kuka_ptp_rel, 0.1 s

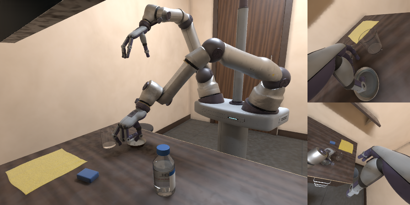R joints -20 7 99 -38 48 33, 507 -242 395, 0 0 -100, 100 0 0, 106, tips 16 -12 136, 28 115 137, 5 116 138, -18 116 134. L joints -25 70 81 -96 35 111, 678 -61 23, 6 0 -100, -99 -11 -6, 32, tips 17 -14 125, 26 -89 126, 5 -36 99, -11 -31 88. Camera 952 565 352, -53 -81 -23, -83 56 -5

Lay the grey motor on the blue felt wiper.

L: PTP_REL {A1 -0.05, A2 -0.32, A3 0.70, A4 -1.26, A5 0.29, A6 1.26}
L: GRIP(17.7)
L: SET_thumb({thumb_x 0.0, thumb_y -5.0, thumb_z -3.0})
L: SET_index({index_x -1.0, index_y 5.0, index_z -1.0})
